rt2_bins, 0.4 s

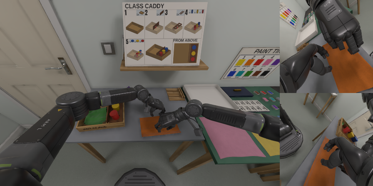R 358 -143 57, 8 3 -100, -10 99 2, 36, tips 15 21 124, 24 72 125, 6 72 125, -10 40 66, -21 40 59. L 457 -113 57, -4 -1 -100, -10 99 0, 36, tips 15 -21 125, 24 -73 126, 6 -72 126, -10 -40 66, -21 -39 59. Base. Head 0 42. Camera 95 -2 612, 72 0 -70, 0 -100 0

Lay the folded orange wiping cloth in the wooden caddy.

0 128 132 118 126 128 128 161 128 128 128 128 128 128 128 128 128 128 128 128 128 128 128 127 124 118 128 128 128 159 128 128 128 128 128 128 128 128 128 128 128 128 128 128 128 128 128 128 128 128
